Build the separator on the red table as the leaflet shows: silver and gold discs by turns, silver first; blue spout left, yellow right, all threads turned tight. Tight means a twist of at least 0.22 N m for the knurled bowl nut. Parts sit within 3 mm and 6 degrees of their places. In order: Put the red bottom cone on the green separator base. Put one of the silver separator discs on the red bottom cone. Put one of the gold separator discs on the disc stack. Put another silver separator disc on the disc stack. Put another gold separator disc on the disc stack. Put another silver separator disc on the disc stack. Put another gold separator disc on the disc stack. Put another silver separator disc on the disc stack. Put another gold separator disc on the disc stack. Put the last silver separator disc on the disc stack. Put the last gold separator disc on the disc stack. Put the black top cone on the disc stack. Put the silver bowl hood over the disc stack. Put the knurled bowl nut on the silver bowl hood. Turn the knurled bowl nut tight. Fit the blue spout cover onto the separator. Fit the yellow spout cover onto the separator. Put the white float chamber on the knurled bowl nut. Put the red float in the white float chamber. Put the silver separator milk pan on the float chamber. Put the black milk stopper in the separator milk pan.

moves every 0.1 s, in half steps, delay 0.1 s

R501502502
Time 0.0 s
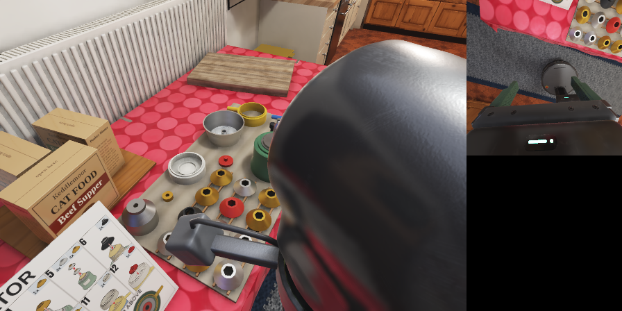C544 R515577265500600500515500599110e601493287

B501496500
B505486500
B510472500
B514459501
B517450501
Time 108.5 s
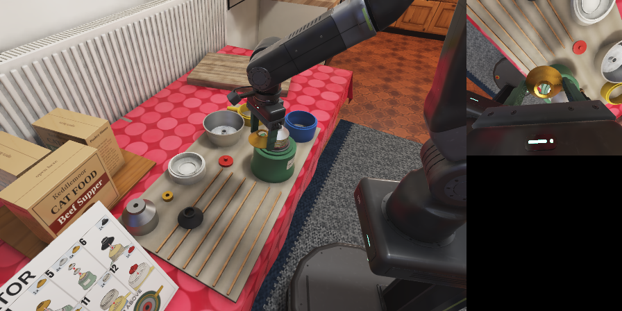C544 R521619392500600500456500590073e577498355

R553476575500512500500
R547488565500510500500
R529504543502506499500
R515514522
R505512506
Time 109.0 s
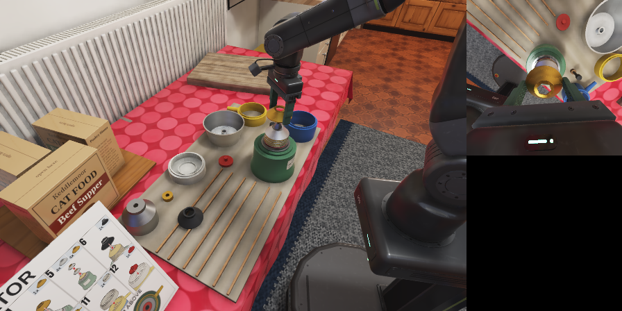C544 R534614411500600500465500594073e584497361

hold
hold
hold
hold
R500502497500502500500
R499502496
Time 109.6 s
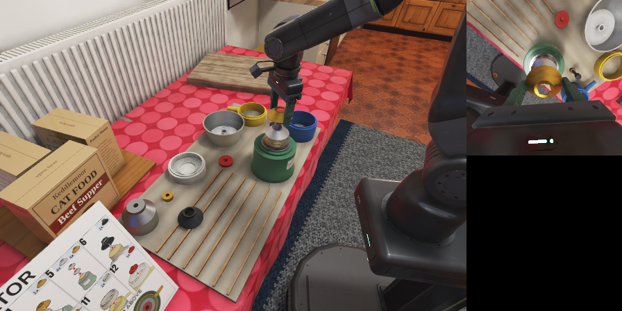C544 R534616412500600500465500594073e583497362

hold
hold
hold
R502514499
R502528499
R502542499
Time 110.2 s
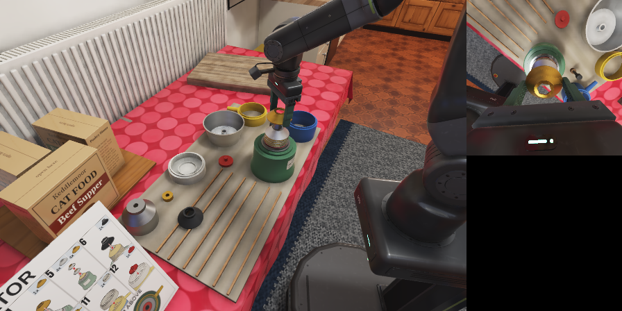C544 R534618411500600500466500594073e582497362

R502550499
R500546500
R502540499
R502528499
R502518499
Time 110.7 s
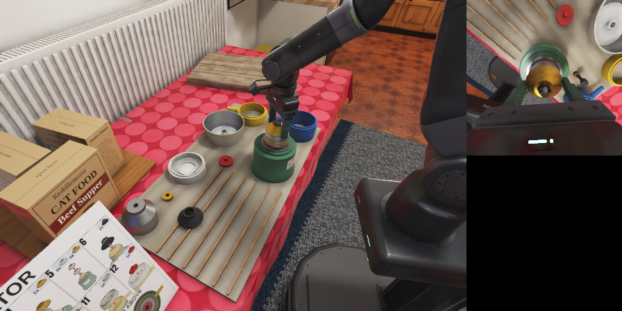C544 R534629412500600500466500594073e575501367

hold
hold
hold
R502502499500500500515
hold
hold
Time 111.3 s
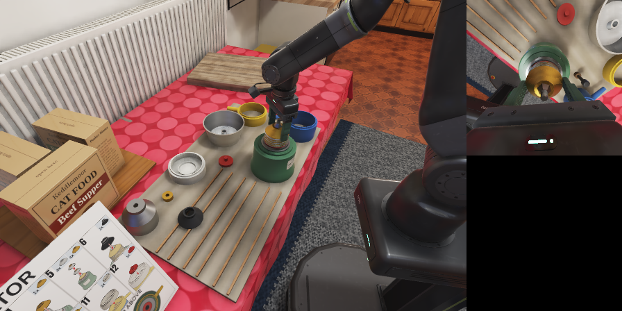C544 R534630412500600500466500594073e574502368

hold
hold
hold
R500492497
R500476497
R487466487500506500500
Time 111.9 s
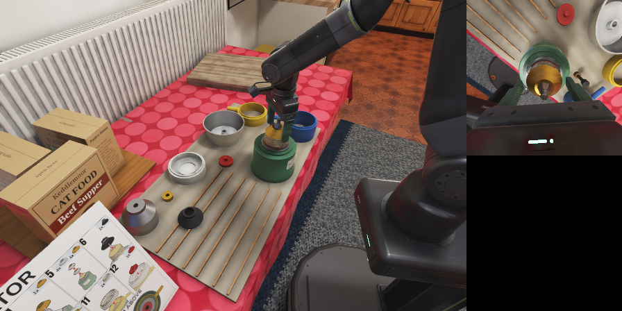C544 R534629412500600500466500594088e574501367

R467468468500512500500
R443482451500518500500
R424500438500524500500
R416518431500526500500
R415526430500528500500
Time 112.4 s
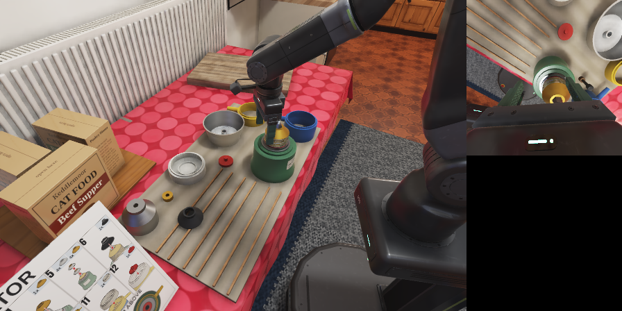C544 R520624400501600500481500598088e573501361

R417532428500530503500
R418536430500532503500
R418538433498532501500
R418542433498532501500
R421546433498532501500
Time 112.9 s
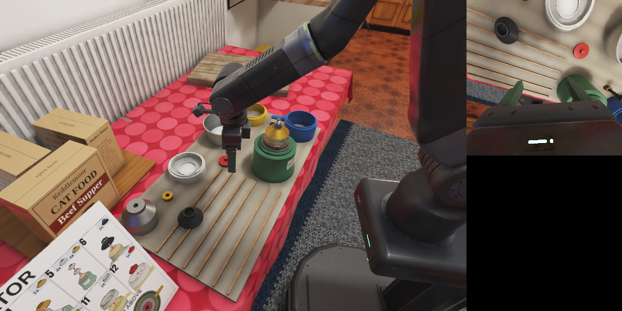C544 R497633381500600500510500600088e557508354

R422546435500530500500
R422550435501530502500
R423554436500528503500
R431556443498526501500
R441556452498522501500
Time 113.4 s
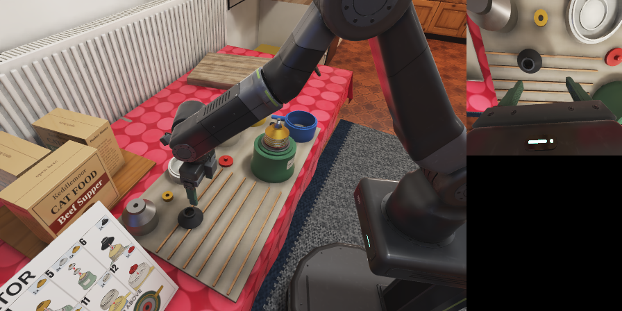C544 R476646364501600500537499593088e539521346

R460550466500516503500
R479538483500510503500
R493522495
R499510498
hold
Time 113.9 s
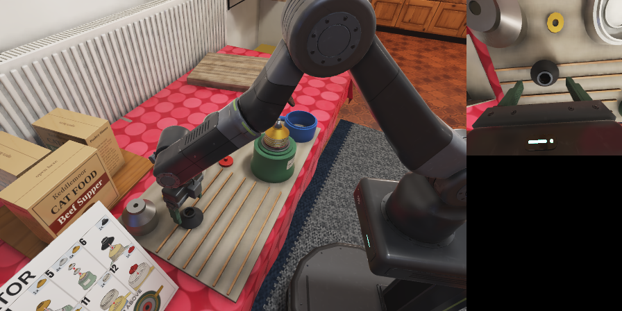C544 R468656357500600500547500588088e530531341

hold
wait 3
R503500503
hold
hold
hold
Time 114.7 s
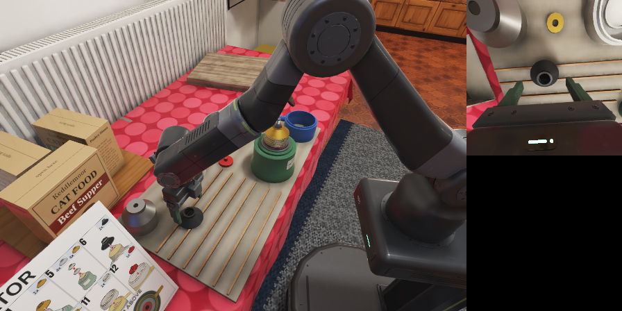C544 R468656358500600500547500588088e530531342

R501518502
R503538503
R503550503
R503550500500500500500
R502538499
R500524500
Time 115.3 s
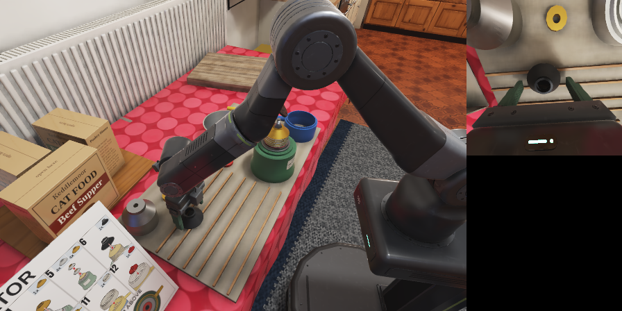C544 R468666358500600500547500588088e526537342

hold
R503504500
R503502500500500500495
hold
R500500500500500500495
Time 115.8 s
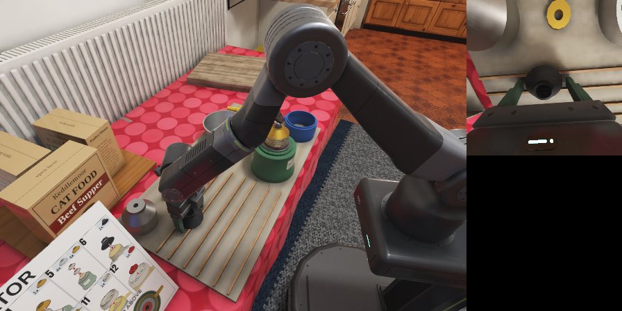C544 R468669358500600500547500588088e524539342

R502500499500500500495
hold
R503500500500500500495
R501500502500500500495
hold
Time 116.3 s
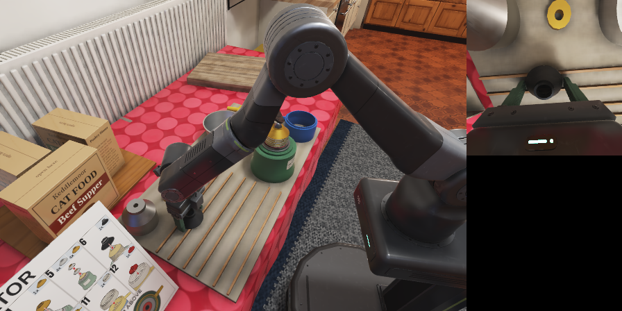C544 R468669358500600500547500588075e524539342

R502502499500500500495
hold
R503502500500500500495
hold
R501502502498500501495
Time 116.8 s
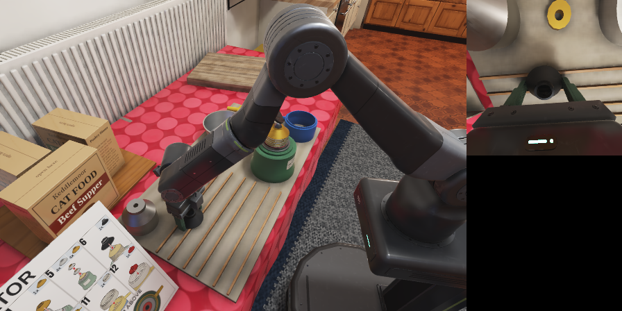C544 R468669358500600500547500588072e524539342

R500502500498500501504
hold
R502502499
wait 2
R503486500
R505466503
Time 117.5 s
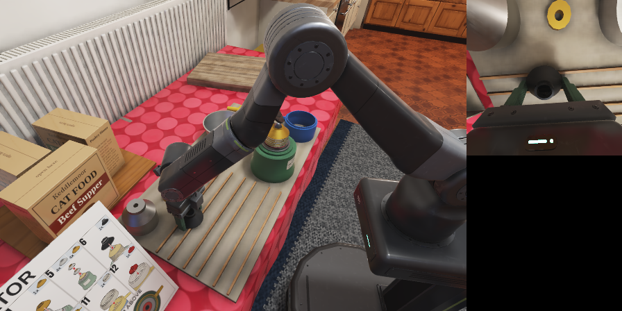C544 R468669358500600500547500588071e524539342

R521446517500502500500
R539434530500504500500
R552428543500506500500
R560430549502506499500
R567434551502506499500
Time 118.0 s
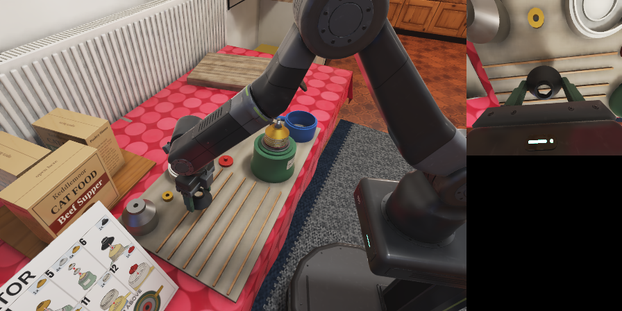C544 R477652365500600500550500587071e534527345

R569436555500506500500
R571438556500508500500
R571440556502508499500
R572440555502506499500
R574442556499506498500
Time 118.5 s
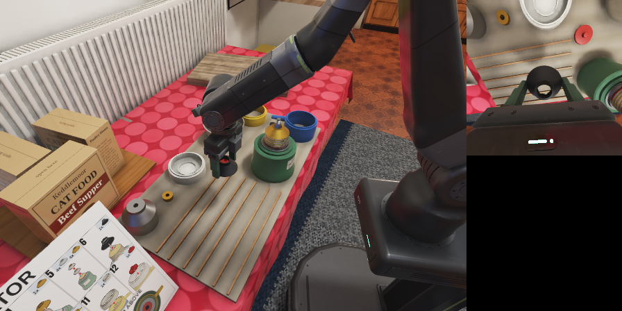C544 R495635380499600500555500583071e552511352

R575444558499508498500
R573448559502508499500
R575450558502506499500
R576452560502506499500
R577454561500506500500
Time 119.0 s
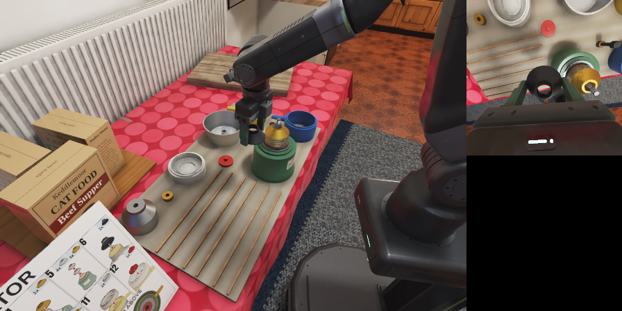C544 R515620396500600500560500580071e571501357

R577462561500506500500
R571478556502506499500
R559496545
R537512527502502499500
R516520513
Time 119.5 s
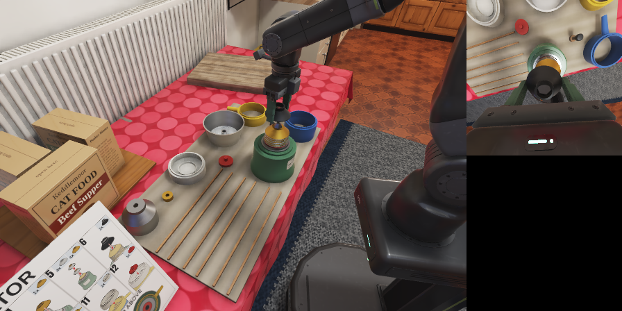C544 R533613411500600500564500577071e584497360

R504516505
R502506499
hold
hold
hold
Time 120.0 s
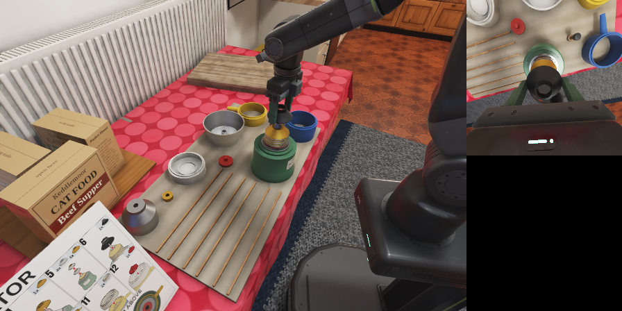C544 R534615412500600500564500577071e583497362

hold
R500502497
hold
R500502497
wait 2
R500514500500502500500
R500528500
R500540500
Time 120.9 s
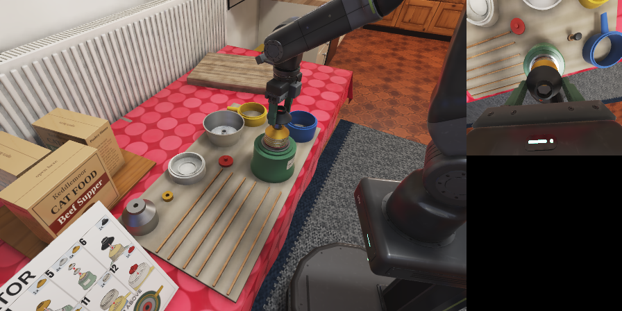C544 R534617412500600500565500576071e582497362

R502546499
R502544499
R500538497
R500526497
R502516499
